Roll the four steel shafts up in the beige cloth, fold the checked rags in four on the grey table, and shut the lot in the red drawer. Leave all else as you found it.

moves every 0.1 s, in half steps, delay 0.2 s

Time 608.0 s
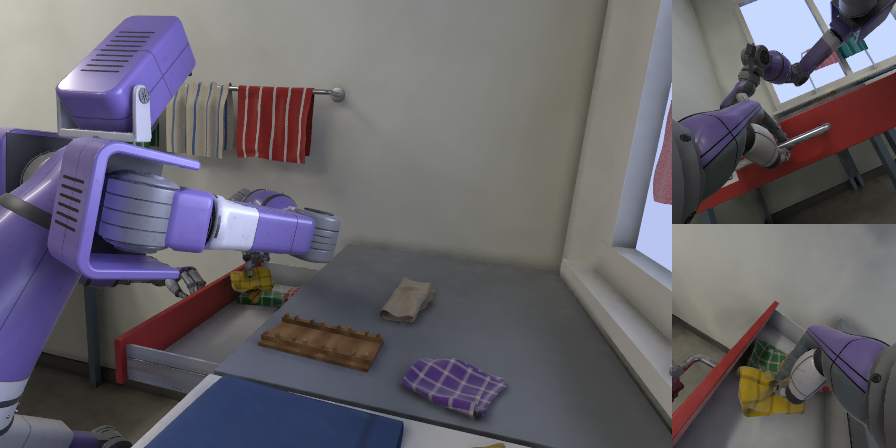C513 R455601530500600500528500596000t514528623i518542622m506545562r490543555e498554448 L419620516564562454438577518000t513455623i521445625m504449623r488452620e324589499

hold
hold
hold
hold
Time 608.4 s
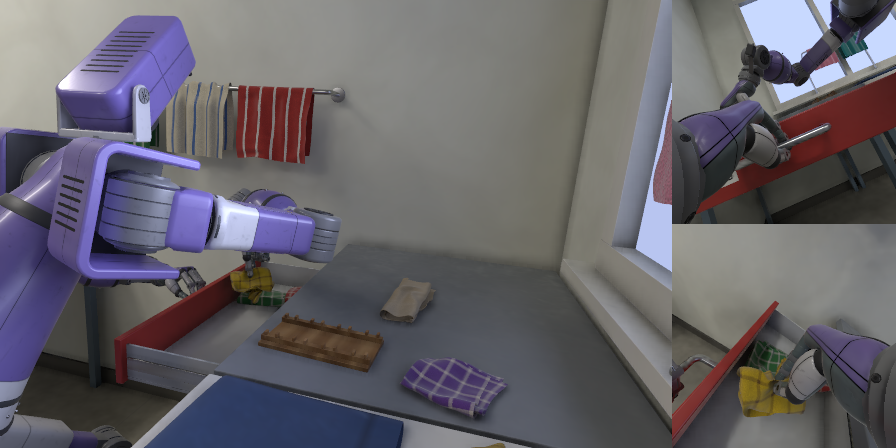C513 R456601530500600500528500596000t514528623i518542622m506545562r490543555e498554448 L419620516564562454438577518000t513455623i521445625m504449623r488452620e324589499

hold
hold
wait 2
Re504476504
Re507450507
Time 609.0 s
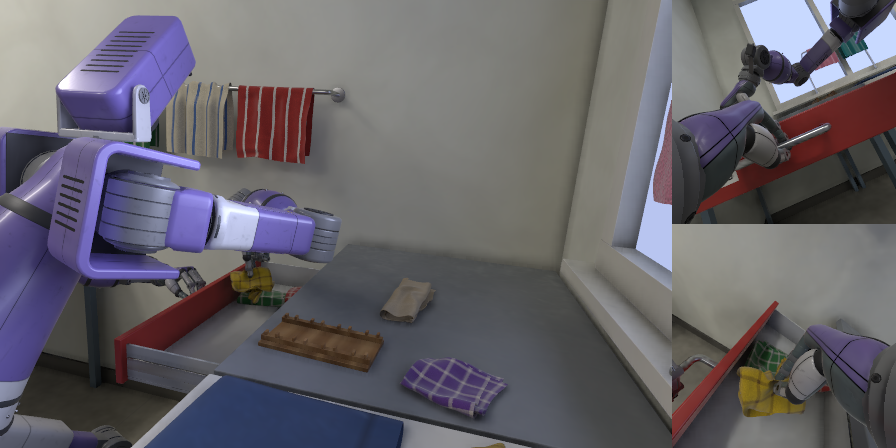C513 R456601530500600500528500596000t514528623i518542622m506545562r490543555e498554448 L419620516564562454438577518000t513455623i521445625m504449623r488452620e324589499

Re506436508
Re500436508
Re496442510
hold
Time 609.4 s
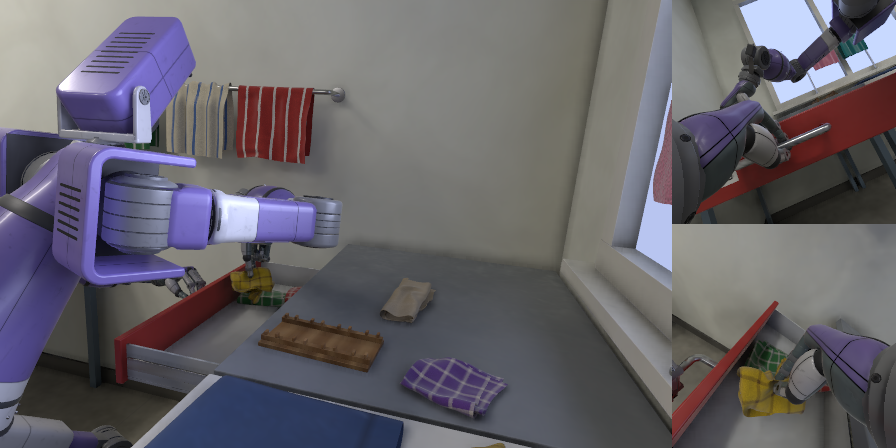C513 R456602530500600500528499596000t514528623i518542622m506545562r490543555e499543449 L419620516564562454438577518000t513455623i521445625m504449623r488452620e323589499

hold
hold
hold
hold
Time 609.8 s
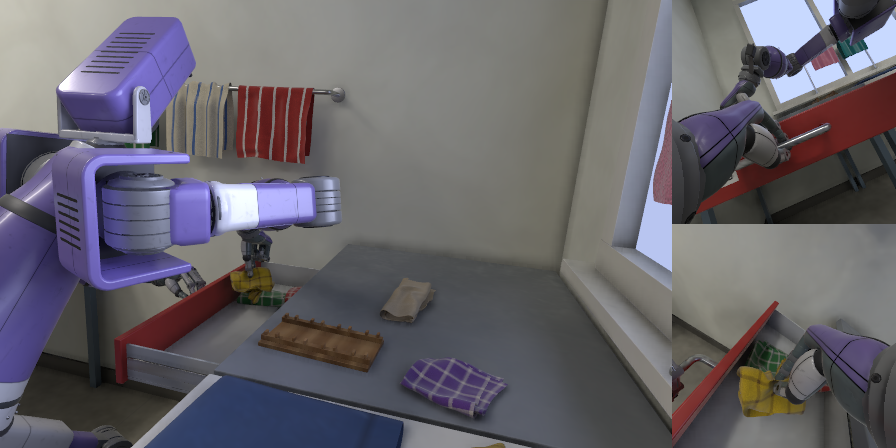C513 R456601530500600500528500596000t514528623i518542622m506545562r490543555e498538450 L419620516564562454438577518000t513455623i521445625m504449623r488452620e323589499

hold
hold
hold
hold
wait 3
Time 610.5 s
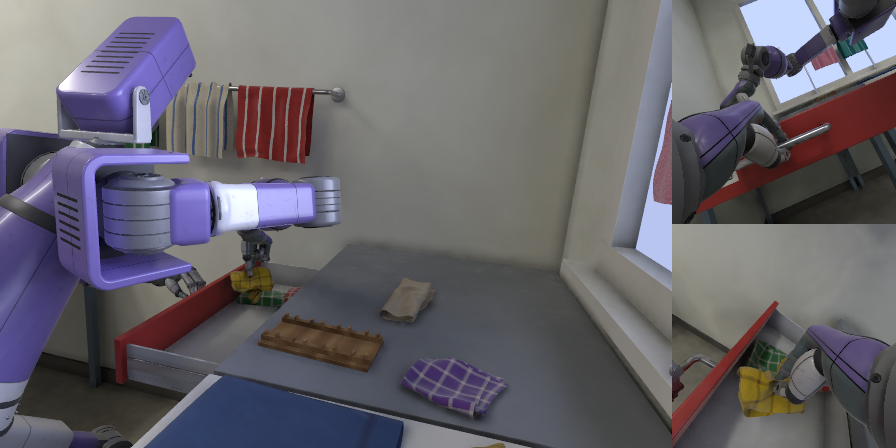C513 R456601530500600500528500596000t514528623i518542622m506545562r490543555e498538450 L419620516564562454438577518000t513455623i521445625m504449623r488452620e323589499

R501502499
R500504497
R500506494
R498508490
R498512487e504500496
R497516486
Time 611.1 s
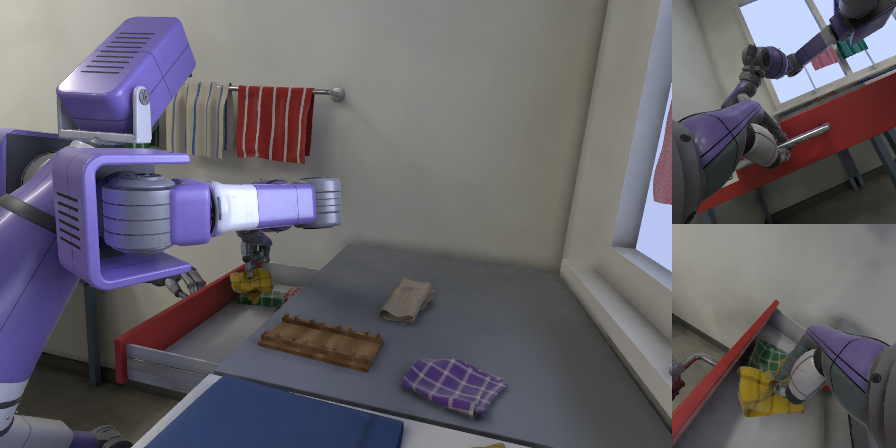C513 R455603529500600500528500596000t514528623i518542622m506545562r490543555e499539450 L419620516564562454438577518000t513455623i521445625m504449623r488452620e323589499

R497518483
R497522480
R497522477
R495522479
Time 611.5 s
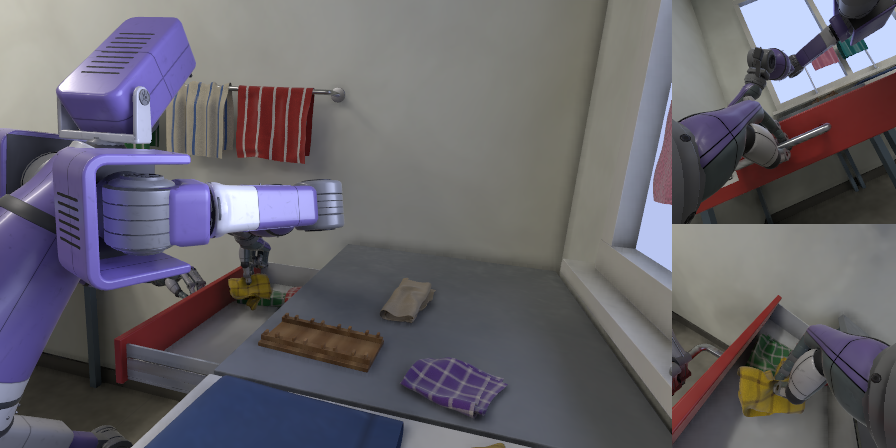C513 R455606526500600500528500596000t514528623i518542622m506545562r490543555e500541448 L419620516564562454438577518000t513455623i521445625m504449623r488452620e323589499

R495522479
R495524479
R495524476
R494522477
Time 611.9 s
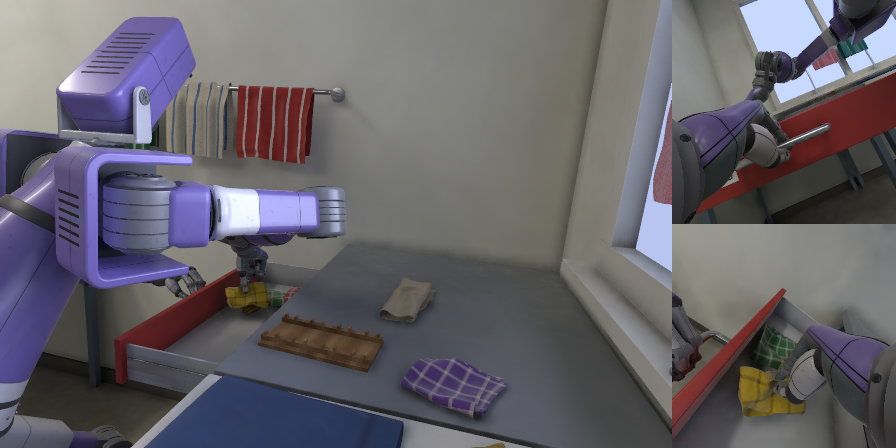C513 R454611521500600500528500596000t514528623i518542622m506545562r490543555e501544447 L419620516564562454438577518000t513455623i521445625m504449623r488452620e323589499

R494522480
R495520482e503506494
R497520483
R497520486
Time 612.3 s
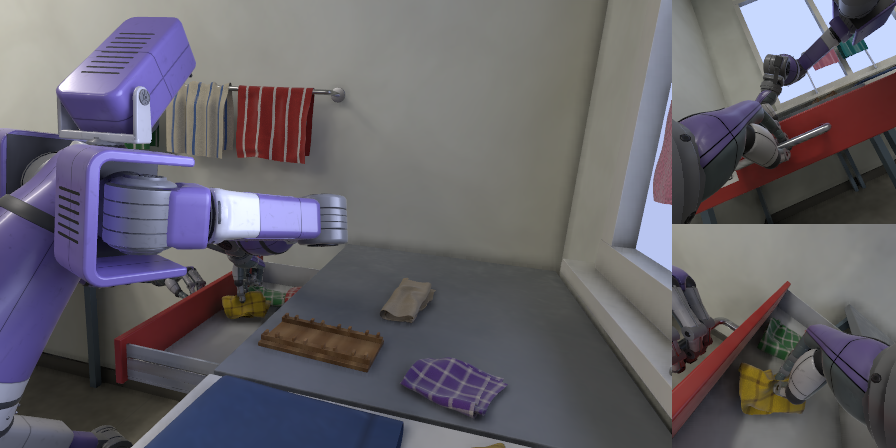C513 R453616517500600500528500596000t514528623i518542622m506545562r490543555e502547445 L419620516564562454438577517000t513455623i521445625m504449623r488452620e323589499

R496520487
R498518490
R498516493
R497516494
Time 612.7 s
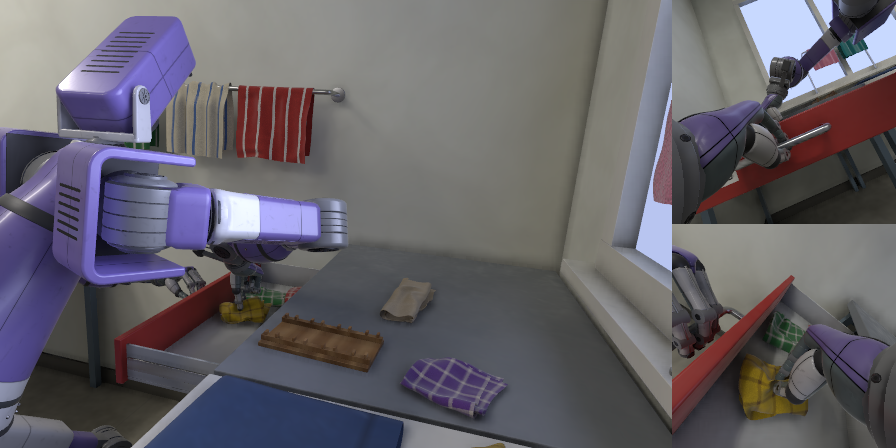C513 R452619514500600500528500596000t514528623i518542622m506545562r490543555e502549444 L419620516564562454438577518000t513455623i521445625m504449623r488452620e324589499

R497514494
R499512496
R500508497
R500508497
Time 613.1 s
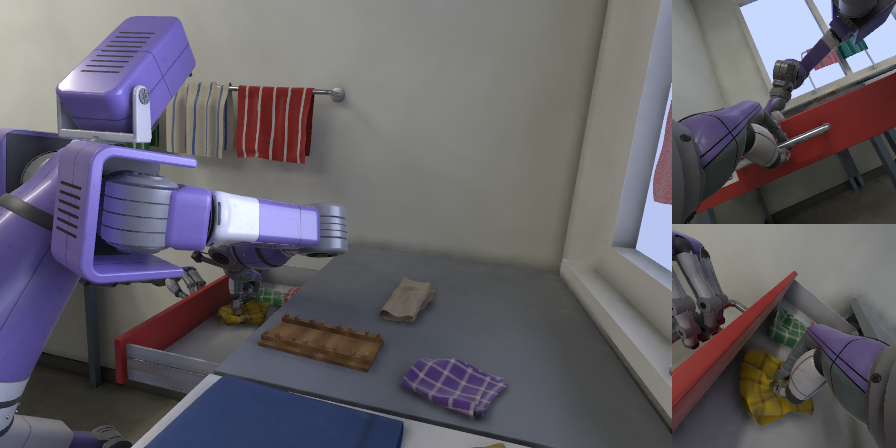C513 R452622513500600500528500596000t514528623i518542622m506545562r490543555e502551444 L419620516564562454438577518000t513455623i521445625m504449623r488452620e324589499

hold
R499506499
Lt499485493i500508497
hold
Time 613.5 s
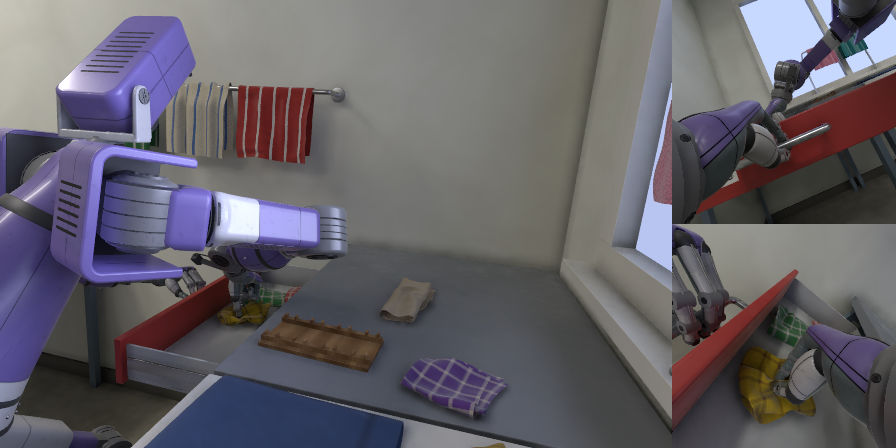C513 R452623513500600500528500596000t514528623i518542622m506545562r490543555e502552444 L419620516564562454438577518000t513455623i521445625m504449623r488452620e324589499

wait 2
Rt503524492i503484490m500500501r500499501
Rt502508498i499506501m500499505r500498504
Rt501488501i497528504m500498508r500499505
Rt501480501i497537503m500500506r500497507
Rt501476501i498533501m500500503r500498507
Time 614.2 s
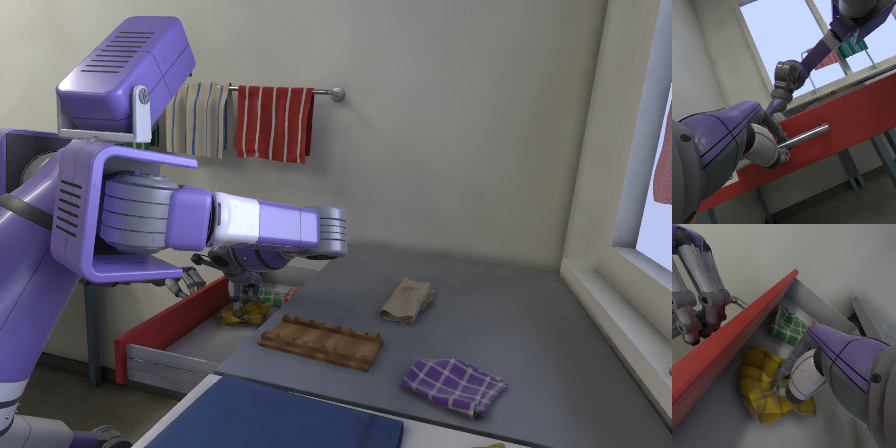C513 R452623513500600500528500596000t514530623i518546623m506544566r490542558e502552444 L419620516564562454438577517000t513455622i521445625m504449623r488452620e324589499

Rt500482499i499519499m500500502r500499505
Rt501488499m500500504
Rt500493499i500502500
Rt500499500
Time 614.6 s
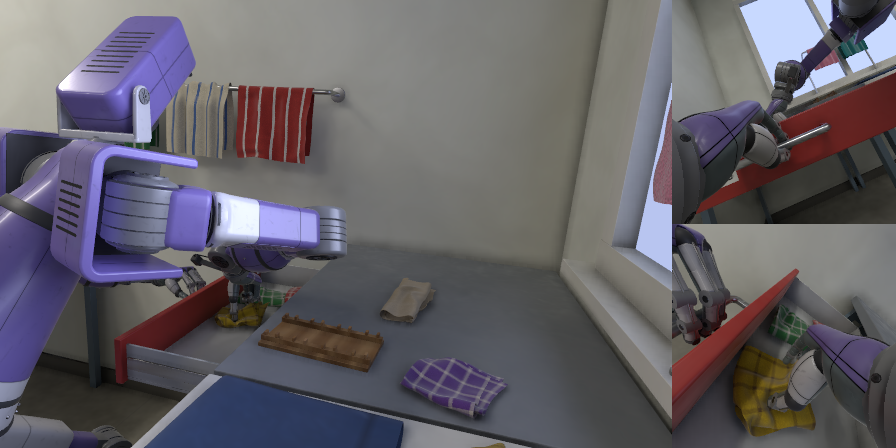C513 R452624513500600500528500596043t515506624i515583625m506543571r490540566e502552444 L419620516564562454438577517000t513455622i521445625m504449623r488452620e324589499

Rt499506501
Rt500507501
Rt500506501
Rt500504500
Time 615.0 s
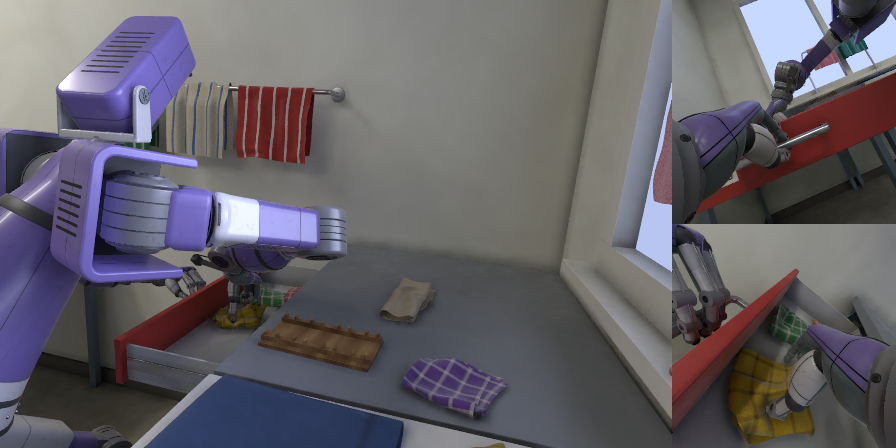C513 R452624513500600500528500596044t515505624i515584625m506544574r490540566e502552444 L419620516564562454438577517000t513455622i521445625m504449623r488452620e324589499

Rt500503500
hold
hold
R500502497
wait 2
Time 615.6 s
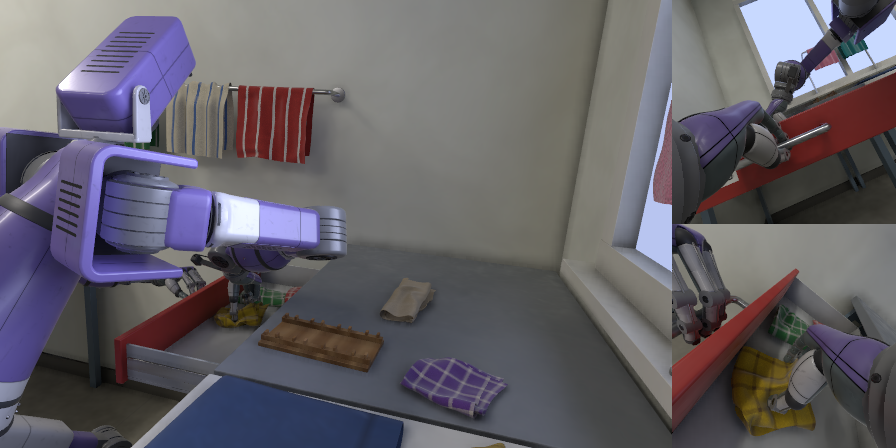C513 R452624513500600500528500596039t515510624i515584625m506544574r490540566e502552444 L419620516564562454438577517000t513455622i521445625m504449623r488452620e324589499

hold
hold
Rt500499500
R499502499
hold
Lt500485493
Rt500499500
hold
hold
Rt500499500
hold
Rt500498500
hold
hold
Rt501499500
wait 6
R501498499t501500500
R501494499
R499486499t500501500
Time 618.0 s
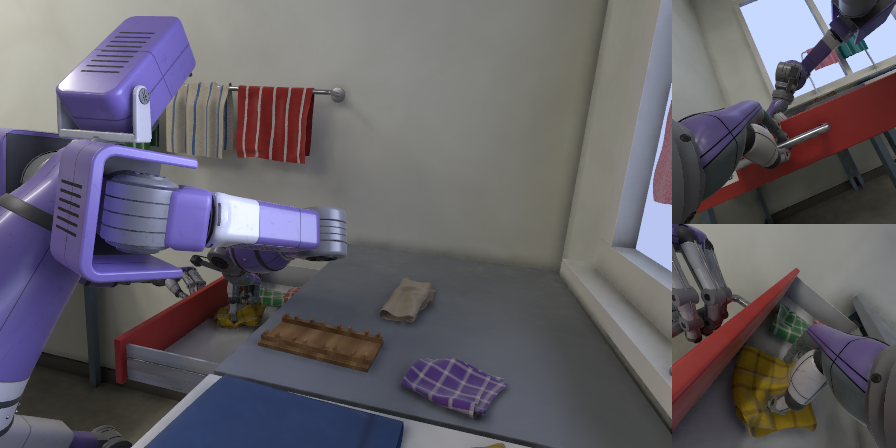C513 R452624512500600500528500596040t515509624i515584625m506544574r490540566e502552444 L419620516564562454438577517000t514455622i521445625m504449623r488452620e324589499

R499480499
R499472496e506476500
R500468494
R500462489
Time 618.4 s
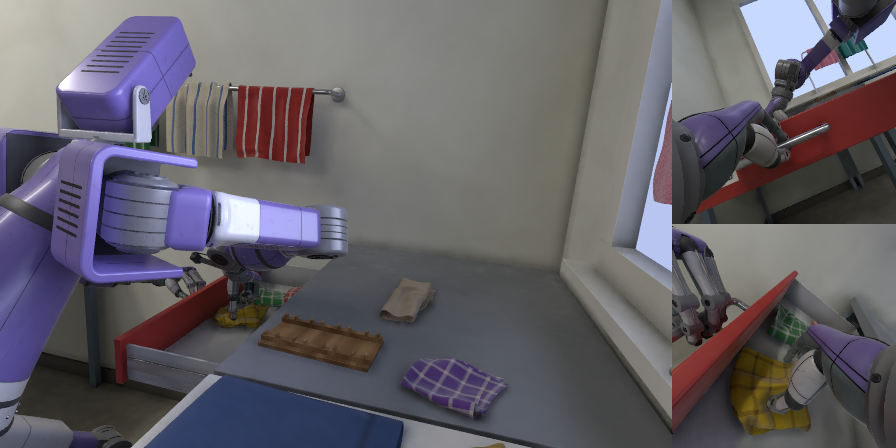C513 R451621512500600500528500596040t516509624i515584625m506544574r490540566e502550443 L419620517564562454438577517000t514455622i521445625m504449623r488452620e324589499

R500458480
R500452472500502500500
R499452466499504501500e515466484
R499450463499506501500
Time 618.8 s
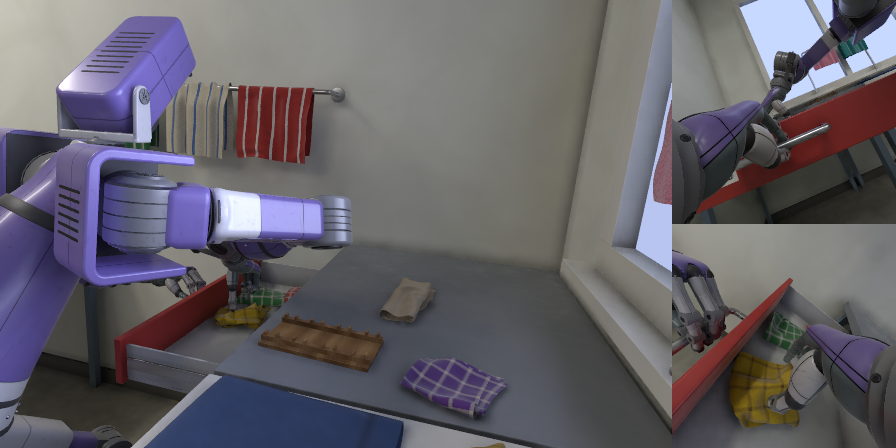C513 R451613509500600500528499596039t515509624i515584625m506544574r490540566e505545441 L419620516564562454438577517000t514455622i521445625m504449623r488452620e324589499

R499452460 Lt501485493
R499456463499504499500
R499460466499504499500
R498466470
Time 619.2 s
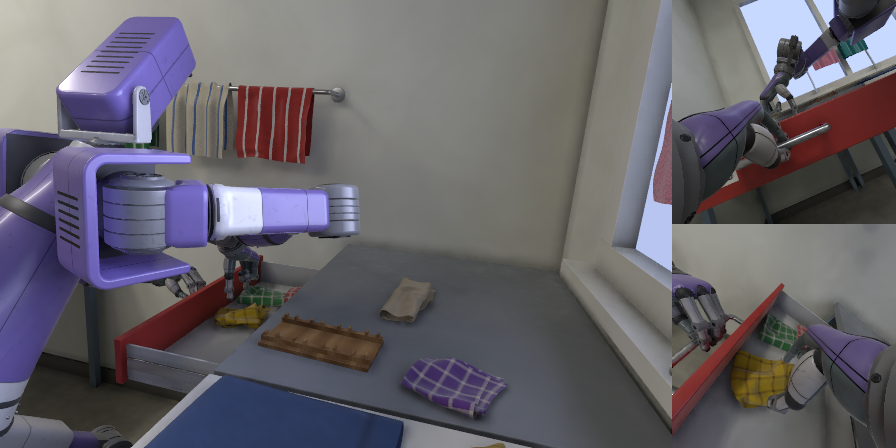C513 R451603501500600500531500595039t515509624i515584625m506544574r490540566e507539438 L419620517564562454438577517000t514455622i521445625m504449623r488452620e323589499

R500470475500502500500
R500476480500502500500
R500480486
R500488489
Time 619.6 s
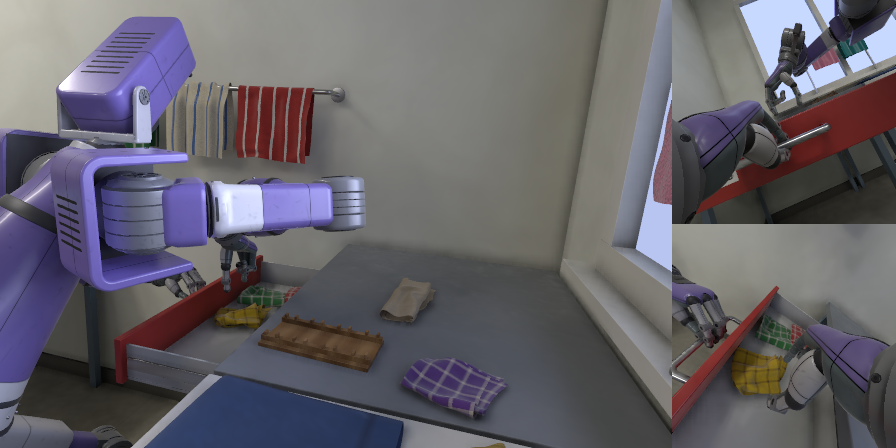C513 R451596496500600501533500594039t515509624i515584625m506544574r490540566e509535435 L419620517564562454438577517000t514455622i521445625m504449623r488452620e323589499

R498492493500502500500
R499496496e499490501
hold
Lt501485494
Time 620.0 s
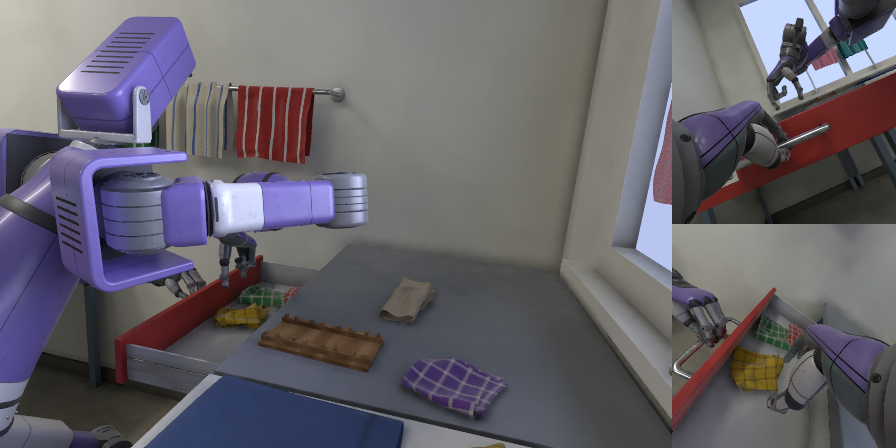C513 R451594494500600500534500594039t515509624i515584625m506544574r490540566e509534435 L419620517564562454438577517000t514455622i521445625m504449623r488452620e323589499

hold
Rt500497500i500503500
R501500501500496500500t500494500i500505500
R500502503500494500500i500505500
R500506503500490500500
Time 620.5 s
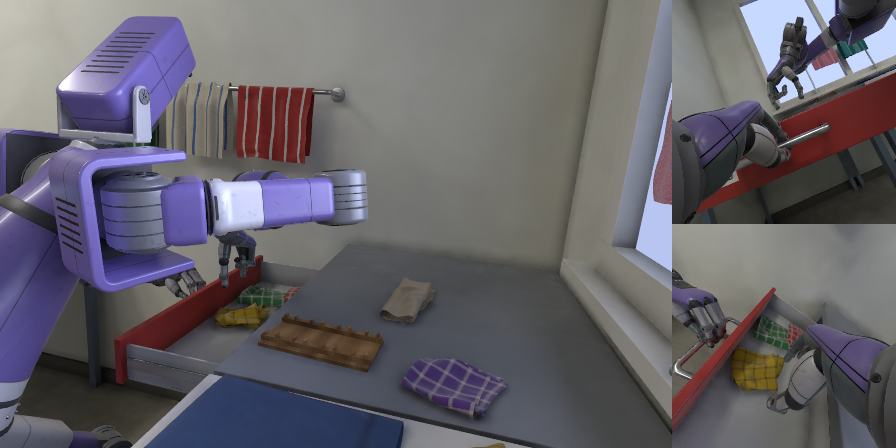C513 R451594494500600500533500594043t515507624i515587625m506544574r490540566e509533434 L419620517564562454438577517000t514455623i521445625m504449623r488452620e324589499

R500508506500486500500
R502510507500482500500
R502512510500478500500
R500514511500472500500
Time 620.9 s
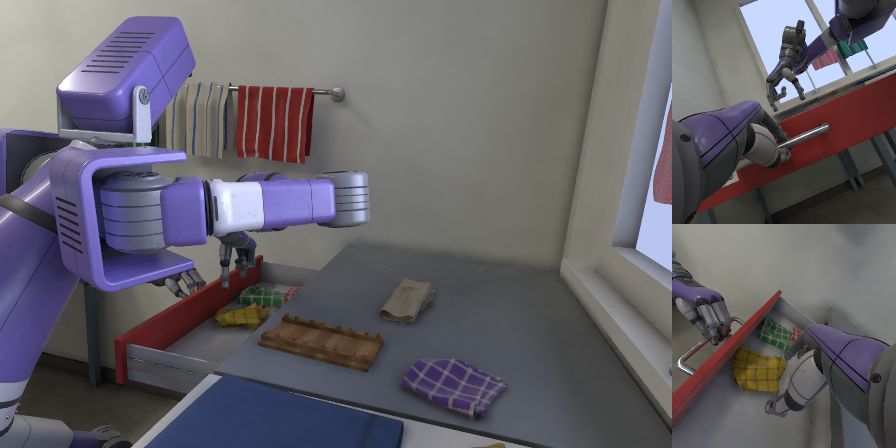C513 R451595495500600500524500597048t515504624i515590625m506544574r490540566e510534433 L419620517564562454438577517000t514455623i521445625m504449623r488452620e324589499

R499516513500468500500
R500516514500466500500e505502486
R500518514501464501500e505498486
R500518514501464501500
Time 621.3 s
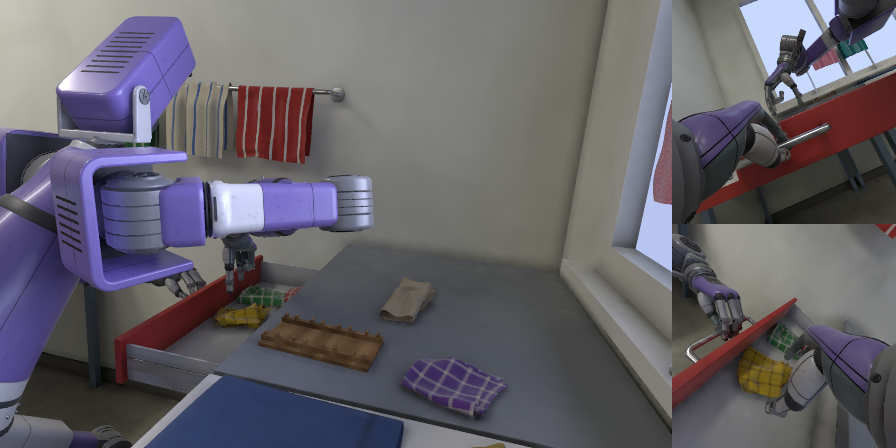C513 R451598497500600500503500600048t515504624i515590625m506544574r490540566e511535430 L419620517564562454438577517000t514455623i521445625m504449623r488452620e324589499

R500520514500464500500
R500518514500464500500
R500518514500462500500
R500518514501464501500
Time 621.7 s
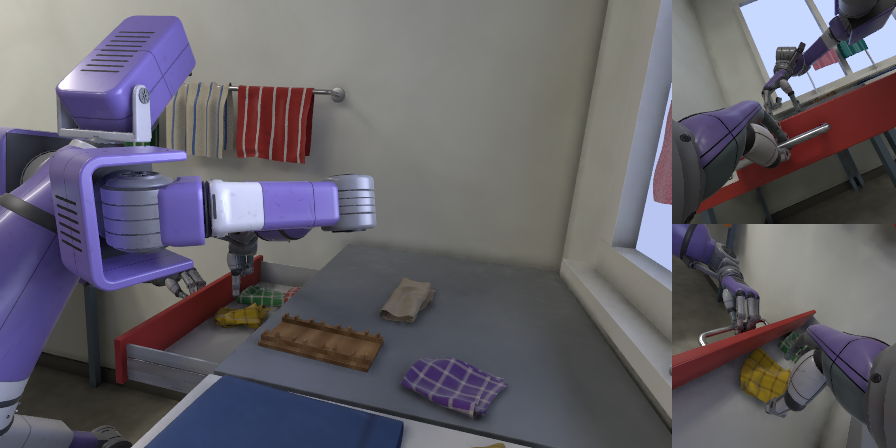C513 R451602500500600500477500597048t515504624i515590625m506544574r490540566e512535429 L419620517564562454438577517000t514455623i521445625m504449623r488452620e324589499

R499518516501464501500
R499520516500464500500
R502518516500464500500e489482520
R500516514500464500500
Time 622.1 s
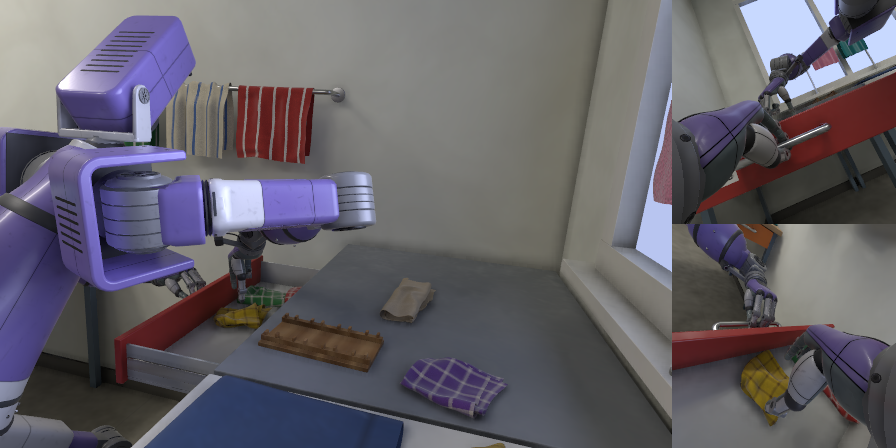C513 R451606504500600500452500588048t515504624i515590625m506544574r490540566e511534431 L419620517564562454438577517000t514455623i521445625m504449623r488452620e324589499

R500516514500466500500
R500516511500470500500
R500512511501474501500
R500510508500478500500
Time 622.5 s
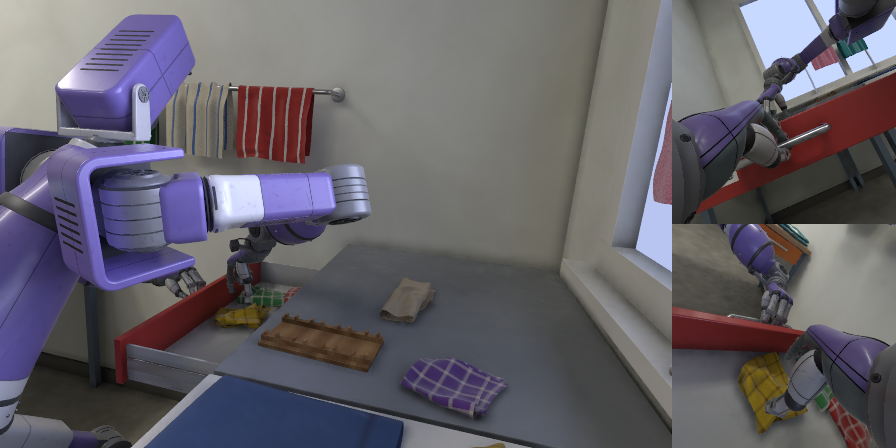C513 R451610507500600500433500574048t515504624i515590625m506544574r490540566e509533434 L419620517564562454438577517000t514455623i521445625m504449623r488452620e324589499

R500510506500484500500
R499506504501488499500
R500504503500492500500
R499500501500496500500
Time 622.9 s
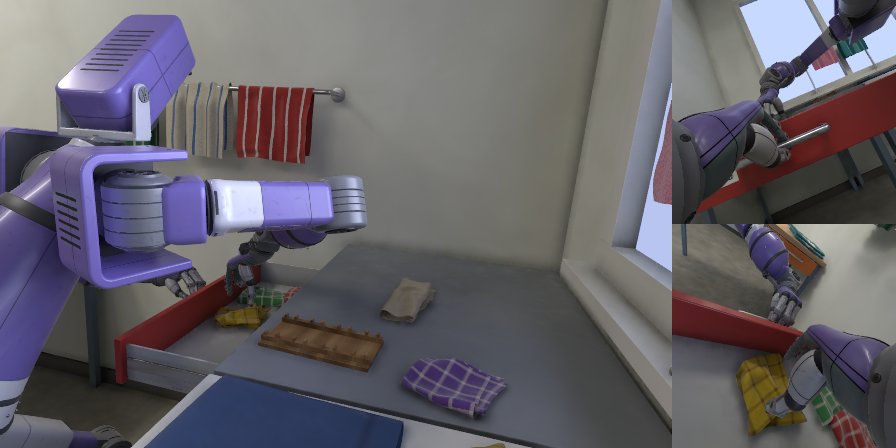C513 R451612508500600500424500565048t515504624i515590625m506544574r490540566e508538436 L419620517564562454438577517000t514455623i521445625m504449623r488452620e324589499

hold
R500500500
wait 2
R501502499
R501504499
R500510500
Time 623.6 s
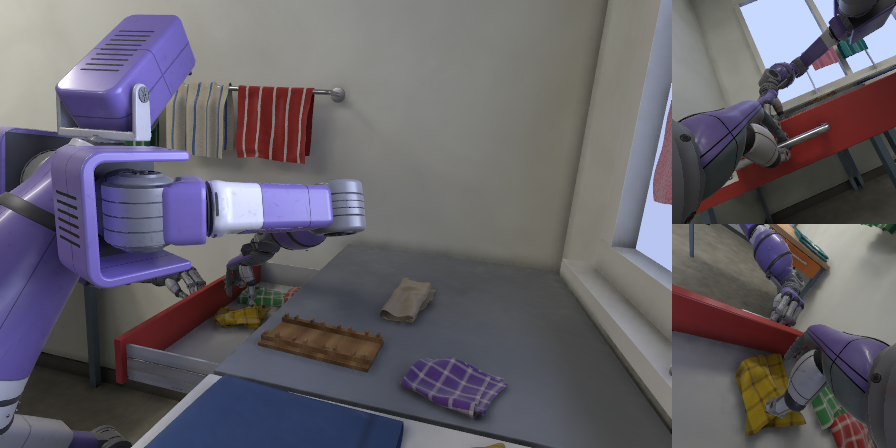C513 R451612508500600500423500564048t515504624i515590625m506544574r490540566e508538436 L419620517564562454438577517000t514455623i521445625m504449623r488452620e324589499

R500512500
R499516499
R499518499e497506506
R499522499e497506506
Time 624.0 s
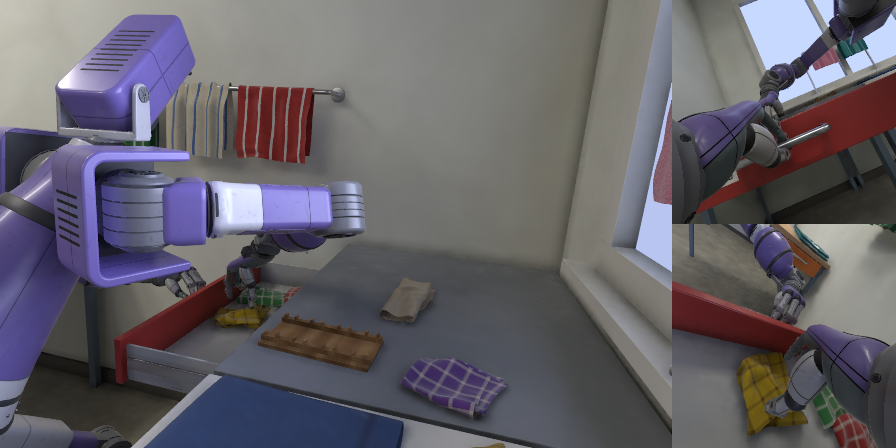C513 R451614508500600500423500564048t515504624i515590625m506544574r490540566e508540436 L419620517564562454438577517000t514455623i521445625m504449623r488452620e324589499

R500520500
R500520500
R500518500
R500518500
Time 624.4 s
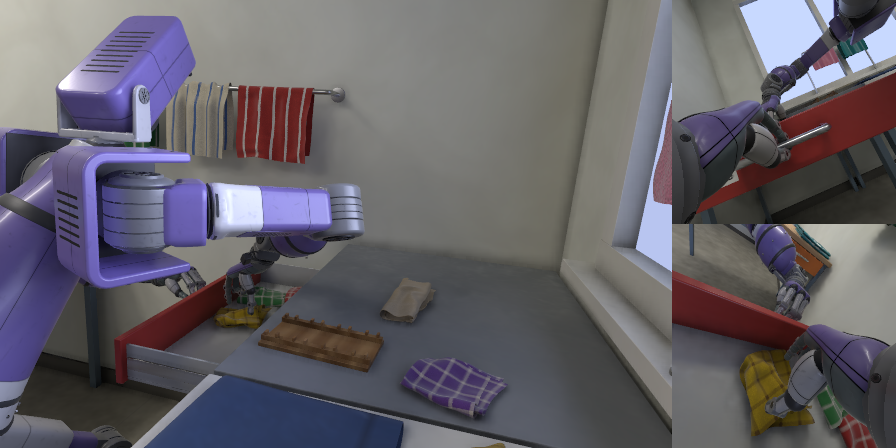C513 R451618508500600500423500564048t515504624i515590625m506544574r490540566e508542437 L419620517564562454438577517000t514455623i521445625m504449623r488452620e324589499

R500516500
R500514500
R500510500
R500510500
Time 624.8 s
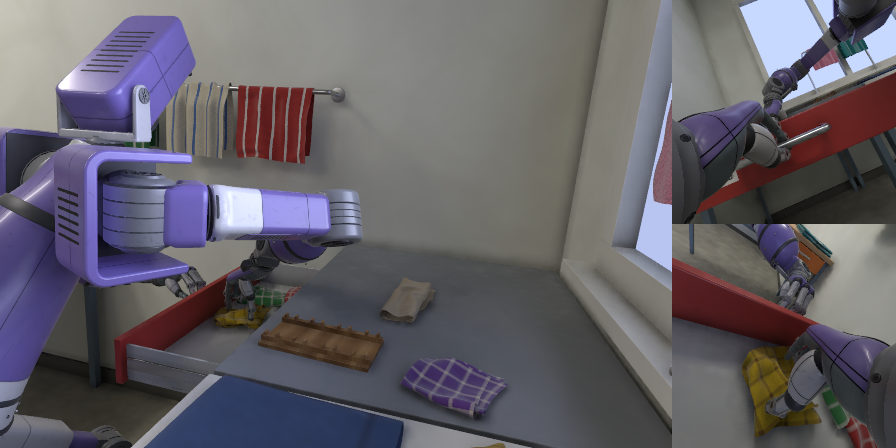C513 R451621508500600500423500564048t515504624i515590625m506544574r490540566e507544437 L419620517564562454438577517000t514455623i521445625m504449623r488452620e324589499

R500508500
R500508500
R500506500
R500504500
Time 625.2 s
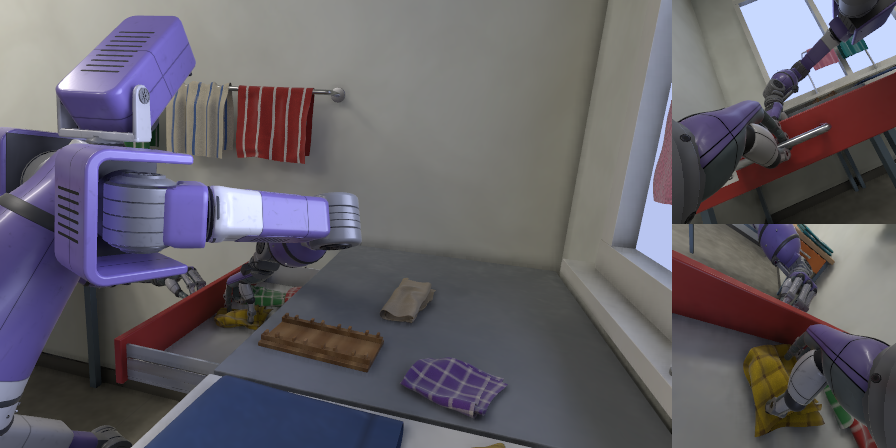C513 R451623508500600500423500564048t515504624i515590625m506544574r490540566e507545438 L419620517564562454438577517000t514455623i521445625m504449623r488452620e324589499

R500502500
Rt499500500
hold
hold
Rt500495500i500505500 Lt502484493
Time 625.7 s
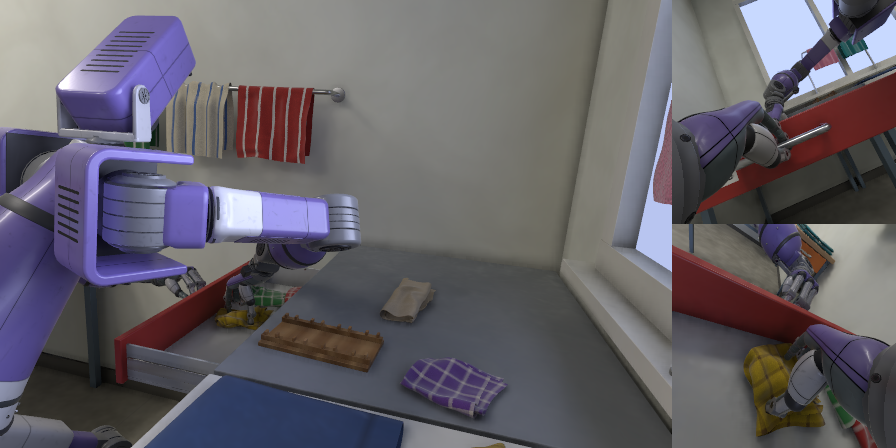C513 R451624508500600500423500564048t515503624i515590625m506544574r490540566e507546438 L419620517564562454438577517000t514455623i521445625m504449623r488452620e324589499

R500502500500502500500t500487499i500509500
R500502503500506500500t500486499i500509500
R500500506500508500500t500488498i500506499
R500500508500510500500
R502500510500512500500t501500500e496486510
R502500510500512500500t500504501i500501500
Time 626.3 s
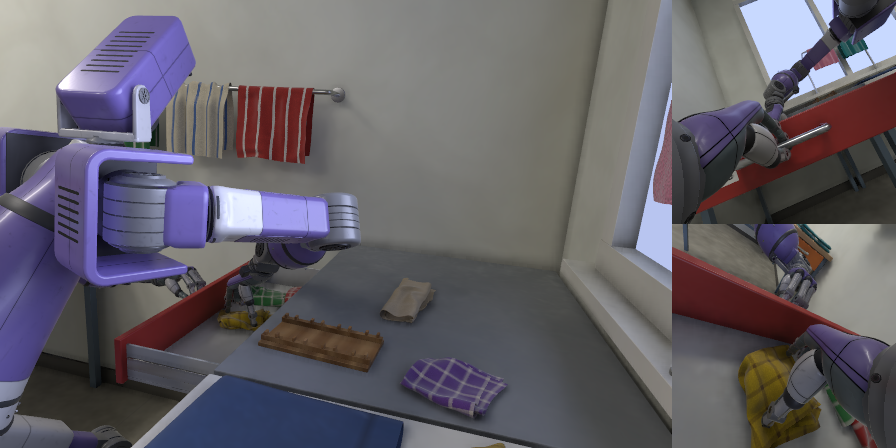C513 R451624509500600500426500567069t515488623i515600625m506544574r490540566e506545438 L419620517564562454438577517000t514455623i521445625m504449623r488452620e324589499

R502498510500512500500t500505502
R500500508501512501500
R500500508501512501500
R500500508500512500500
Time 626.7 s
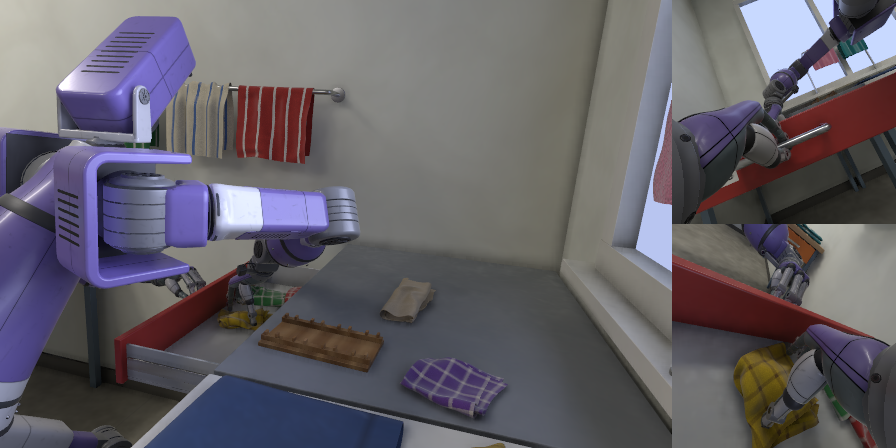C513 R451624511500600500432500573067t515491624i515601625m506544574r490540566e506542440 L419620517564562454438577517000t514455623i521445625m504449623r488452620e324589499

R500500511500512500500
R500500511500512500500
R502500510501512499500t500502500
R502500510501510499500
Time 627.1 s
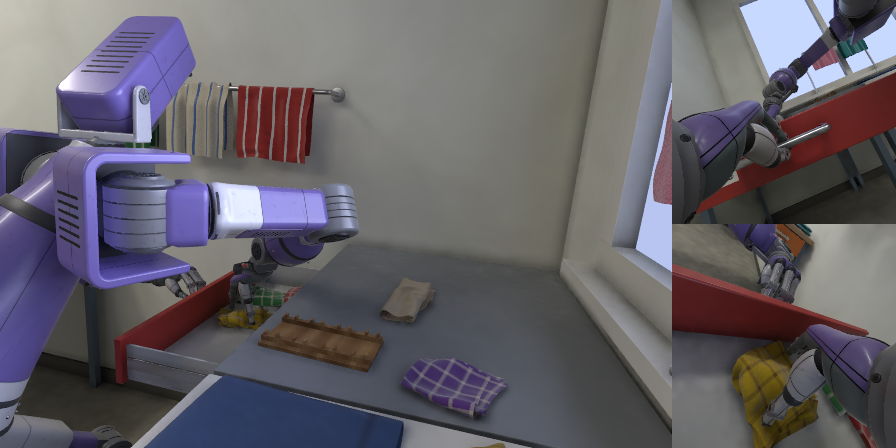C513 R451624513499600500439500579066t515491624i515601625m506544574r490540566e505542441 L419620517564562454438577517000t514455623i521445625m504449623r488452620e324589499

R500500508500510500500
R500500506500508500500e497496503
R500500503500506500500
hold
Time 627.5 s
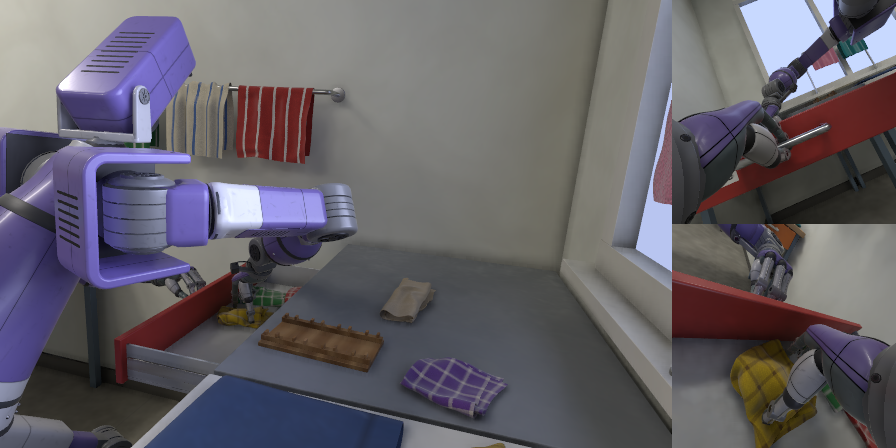C513 R452624515500600500445500583064t515493624i515601625m506544574r490540566e504542442 L419620517564562454438577517000t514455623i521445625m504449623r488452620e324589499

hold
Rt500500501
hold
hold
Rt501500500
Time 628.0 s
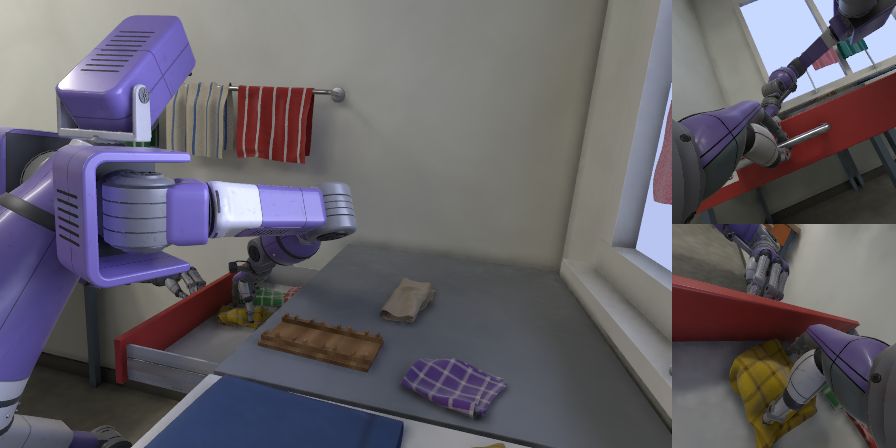C513 R452624516500600500446500584065t515492624i515601625m506544574r490540566e504541442 L419620517564562454438577517000t514455623i521445625m504449623r488452620e324589499

Rt500502500i500495500
R500498500t500508500i500490500
R500494500t500511500i500494500
R500488500t500504500i500494500
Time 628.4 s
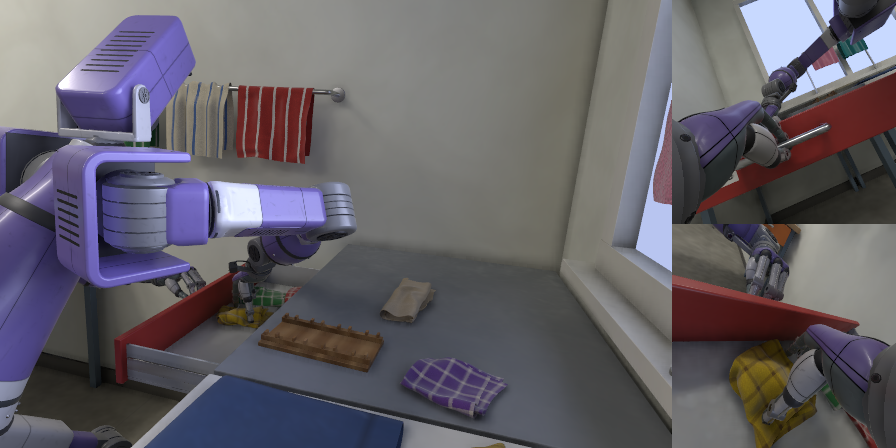C513 R452624516500600500446500584059t515495625i515595625m506544574r490540566e504541442 L419620517564562454438577517000t514455623i521445625m504449623r488452620e324589499

R500482500t500504500
R501476499t500505501i500493501
R501470496t501517500i501484500m500500497r500500498
R501466490500498500500t501523499i502477499r500500497
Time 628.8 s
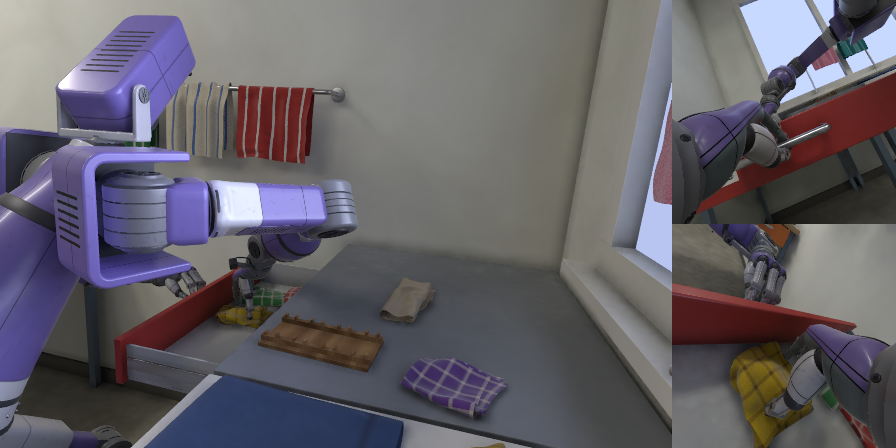C513 R452621516500600500446500584048t515503625i515589625m506544574r490540566e505539442 L419620517564562454438577517000t514455623i521445625m504449623r488452620e324589499

R505462486t500497499i500500499m500500501r500500501
R508462477500498500500i499514500r500500502
R508464474500498500500e514472477
R507472476e511476480
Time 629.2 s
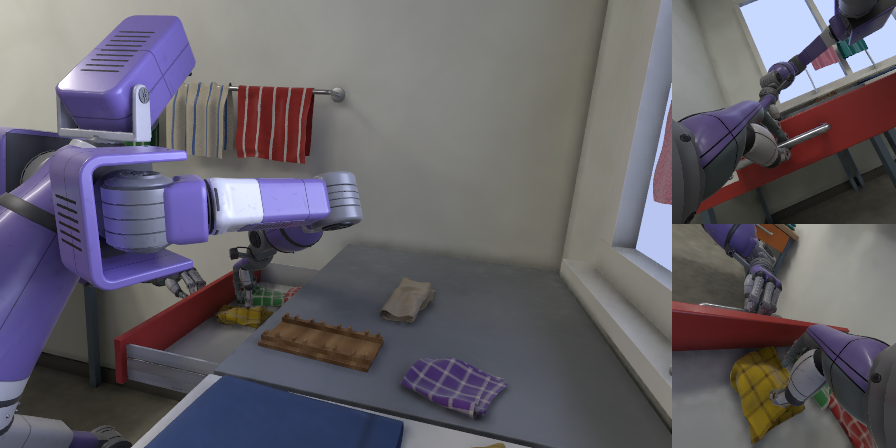C513 R453613513500600500445500584037t515510625i515581625m506544574r490540566e507535438 L419620517564562454438577517000t514455623i521445625m504449623r488452620e324589499

R507476479500498500500t500498500e511478477
R507478481
R505484486499498501500
R503490491
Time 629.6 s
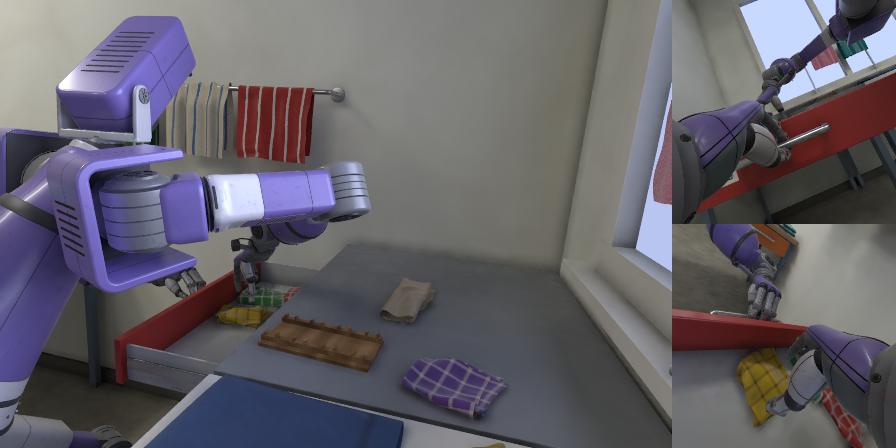C513 R454608508500600501444499583047t515504624i515589625m506544574r490540566e509530434 L419620517564562454438577518000t514455623i521445625m504449623r488452620e324589499

R503492494
hold
hold
hold
